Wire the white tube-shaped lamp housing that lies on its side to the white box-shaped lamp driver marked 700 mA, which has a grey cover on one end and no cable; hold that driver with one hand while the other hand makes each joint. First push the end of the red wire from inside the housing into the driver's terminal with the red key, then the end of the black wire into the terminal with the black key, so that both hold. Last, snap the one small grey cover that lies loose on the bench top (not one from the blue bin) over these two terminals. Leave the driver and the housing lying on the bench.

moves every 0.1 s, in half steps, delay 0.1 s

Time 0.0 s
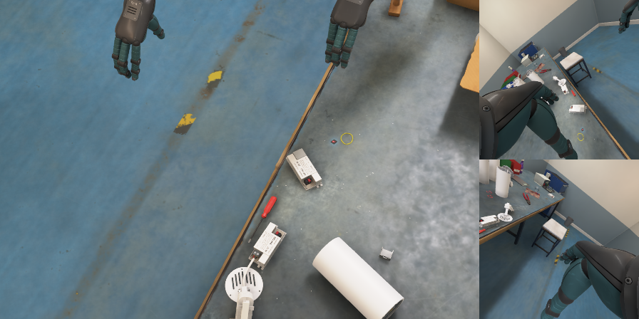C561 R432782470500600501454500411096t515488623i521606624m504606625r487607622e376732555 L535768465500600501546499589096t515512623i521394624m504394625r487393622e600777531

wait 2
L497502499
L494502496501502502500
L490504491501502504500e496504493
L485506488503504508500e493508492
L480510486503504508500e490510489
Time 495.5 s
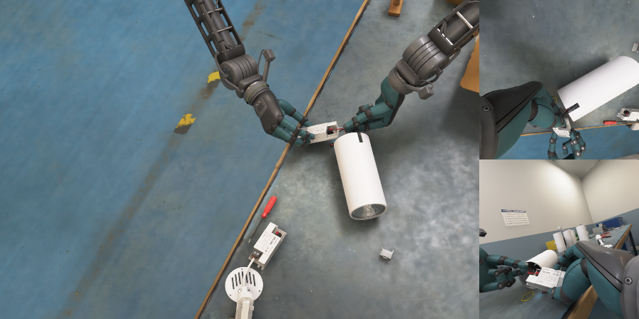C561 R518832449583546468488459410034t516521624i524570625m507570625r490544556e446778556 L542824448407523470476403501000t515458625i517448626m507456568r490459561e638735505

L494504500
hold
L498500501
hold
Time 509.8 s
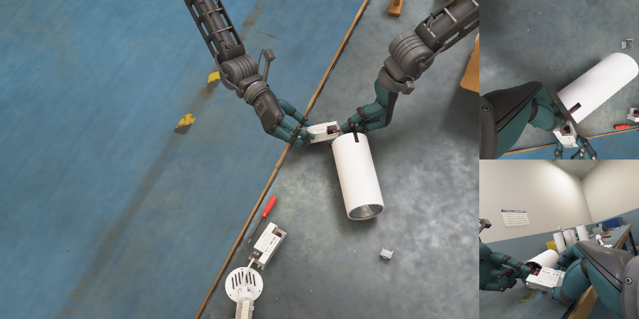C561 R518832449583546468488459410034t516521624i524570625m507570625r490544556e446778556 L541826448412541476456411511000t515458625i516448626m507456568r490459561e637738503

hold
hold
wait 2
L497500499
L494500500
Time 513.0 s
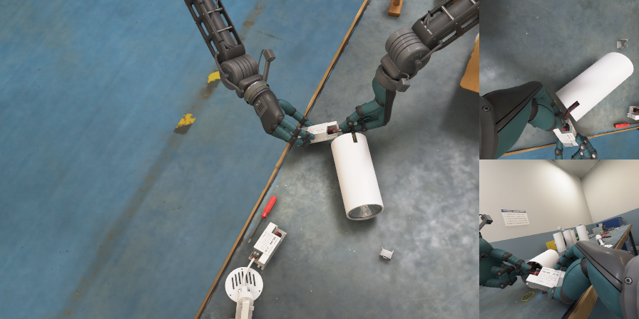C561 R518832449583546468488459410034t516521624i524570625m506570625r490544556e446778556 L540825448413543477453412512000t515458625i516448626m507456568r490459561e636738503

L485504499
hold
hold
hold
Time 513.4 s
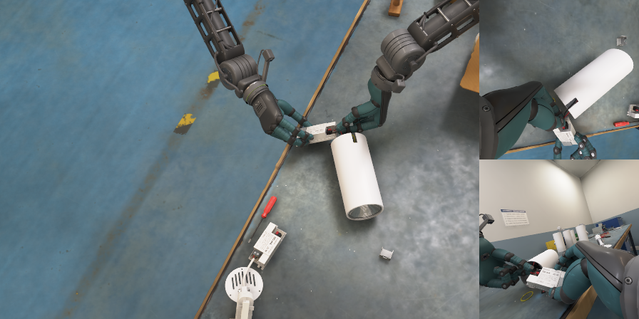C561 R518832449583546468488459410034t515521624i524570625m506570625r490544556e446778556 L538825448413543477453412512000t515458625i516448626m507456568r490459561e635740503

hold
hold
hold
Lt501491497i502509497
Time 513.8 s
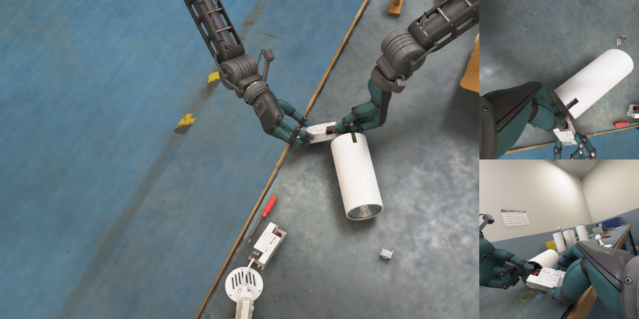C561 R518832449583546468488459410034t515521624i524570625m506570625r490544556e446778556 L538825448413543477453412512000t515458625i516448626m507456568r490459561e635740503

Lt501487495i502514495m500500498r500500498
L498502501t502485494i503516494m500500497r500499497
hold
L496502501t501485494m500500497r500499498
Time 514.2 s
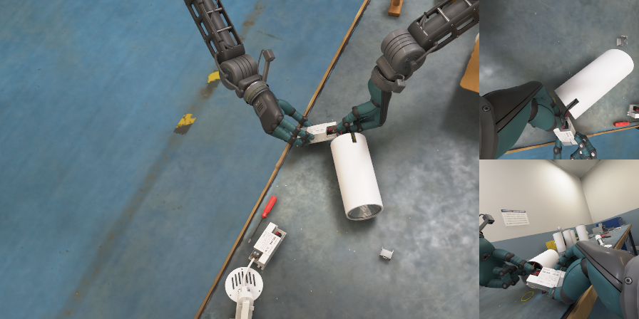C561 R518832449583546468488459410034t515521624i524570625m506570625r490544556e446778556 L538825448413543477454412512000t516457624i521449626m507456566r490458558e635740503

Lm500499498r500499498
Lm500499498
L497500499
hold
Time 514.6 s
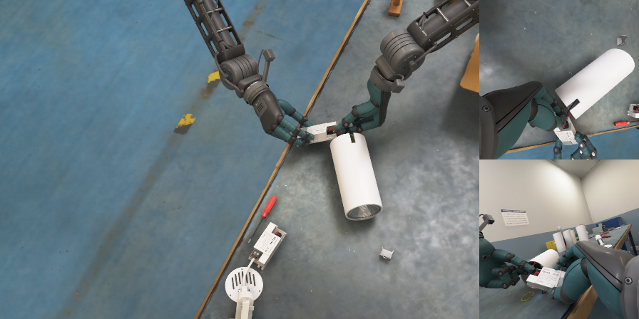C561 R518832449583546468488459410034t515521624i524570625m506570625r490544556e446778556 L537826448413543477453412512000t517457624i523449626m507455563r490457556e635740503

hold
hold
hold
hold
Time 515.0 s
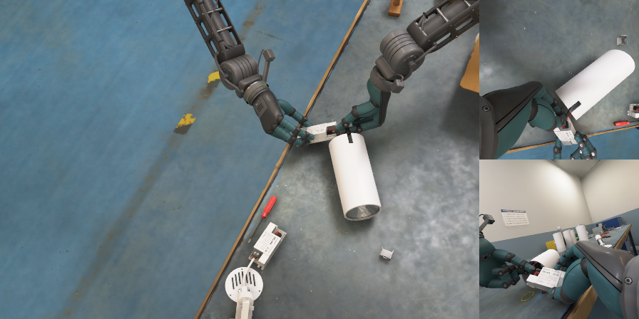C561 R518832449583546468488459410034t515521624i524570625m506570625r490544556e446778556 L537826448413543477453412512000t517457624i523449626m507455563r490457556e635740503

hold
hold
hold
L502500499t500488495i496512494r500500499
L506498500t499490497i495510496
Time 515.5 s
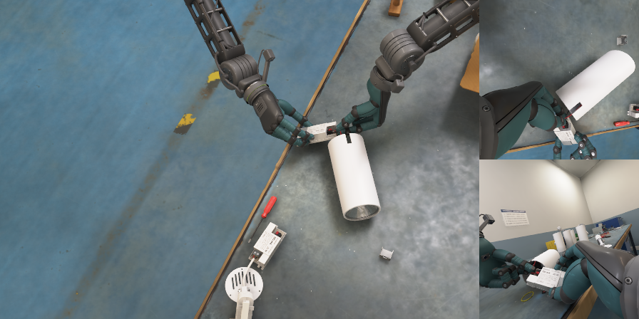C561 R518832449583546468488459410034t515521624i524570625m506570625r490544556e446778556 L537826448413543477454412512000t517457624i523449626m507455563r490457556e635740503

L508498499t500492497i496509496
L508498499t503496499i499504499
Lt504495499i501504499m500501502r500501502
L502498499499500498500t504492499i501505499m500501503r500501503
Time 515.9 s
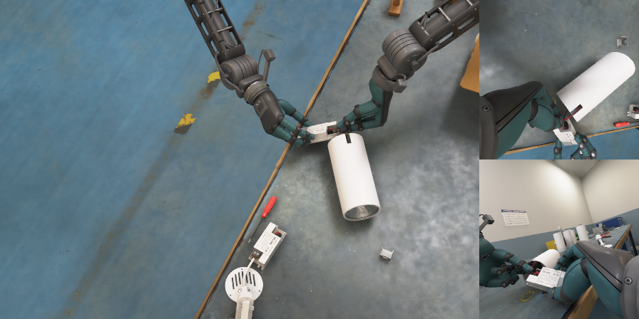C561 R518832450583546468488459410034t515521624i524570625m506570625r490544556e446778556 L539825448413543477454412512000t511459624i517450625m507455563r490457555e636739503

Lm500501503r500501504
Lm500500503
hold
hold
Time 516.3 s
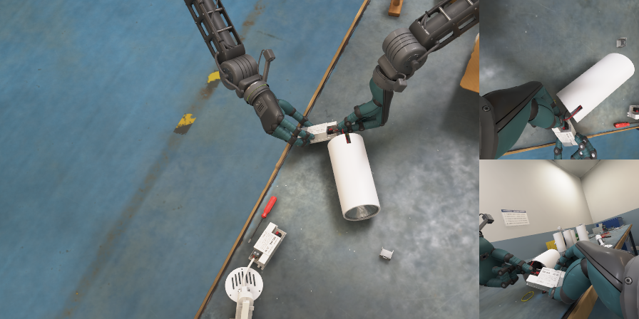C561 R518832449583546468488459410034t515521624i524570625m506570625r490544556e446778556 L539825448413544477453413512000t512458625i517450625m507456567r490458559e636739503

Lr500501501
hold
L499502503
L499504503
hold
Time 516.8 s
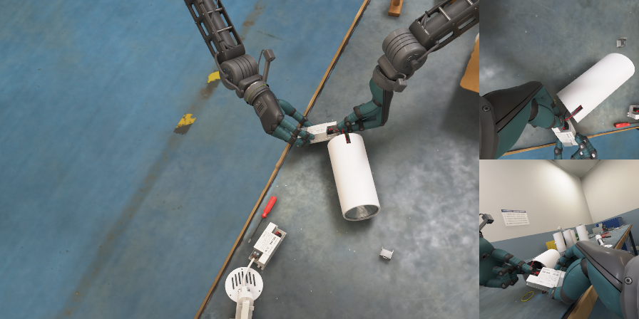C561 R518832449583546468488459410034t515521624i524570625m506570625r490544556e446778556 L539825448413544477453413513000t512458625i517450625m507456568r490459560e636739503

L498502501
L496502499
hold
hold
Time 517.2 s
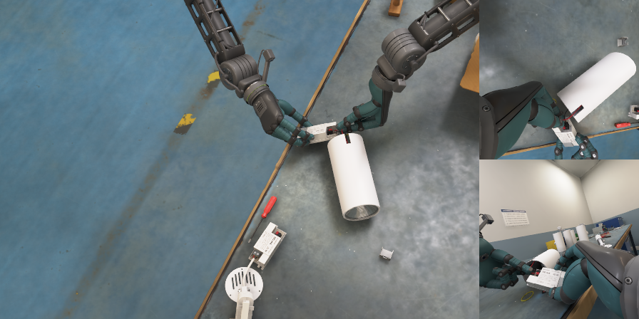C561 R518832449583546468488459410034t515521624i524570625m506570625r490544556e446778556 L538826448413544477453413512000t512458625i517450625m507456568r490459560e635740503

hold
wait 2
L498500501
hold
hold
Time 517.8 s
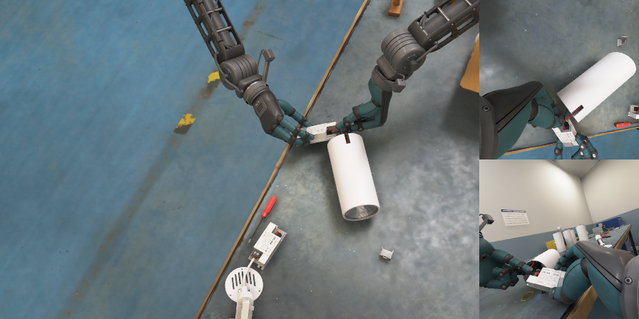C561 R518832449583546468488459410034t515521624i524570625m506570625r490544556e446778556 L538826448413544477453413512000t512458625i517450625m507456568r490459560e635740503

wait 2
L496502499
hold
L494502500
hold
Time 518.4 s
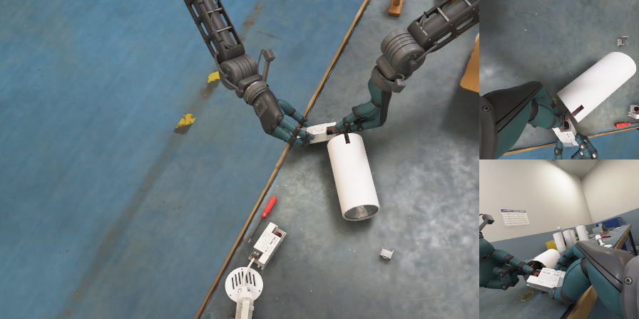C561 R518832449583546468488459410034t515521624i524570625m506570625r490544556e446778556 L538826448413544477453413512000t512458625i517450625m507456568r490459560e635740503

hold
hold
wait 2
L496502501
L494502502
